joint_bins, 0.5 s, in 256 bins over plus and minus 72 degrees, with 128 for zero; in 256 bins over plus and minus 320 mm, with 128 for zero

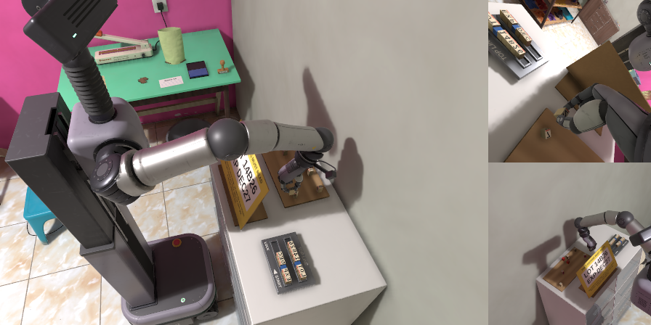R joints 117 9 20 62 -18 -87 -166, 522 -148 94, 16 0 -99, -99 1 -16, 5, tips 13 27 104, 13 51 105, 6 38 53, -8 36 48. Torso joints 813. Base. Camera 264 -672 899, 14 63 -76, 97 -23 -2

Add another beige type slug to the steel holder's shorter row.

140 164 129 155 97 130 125 0 128 128 128 128 128 128 128 128 128 128 128 128 128 128 128 128
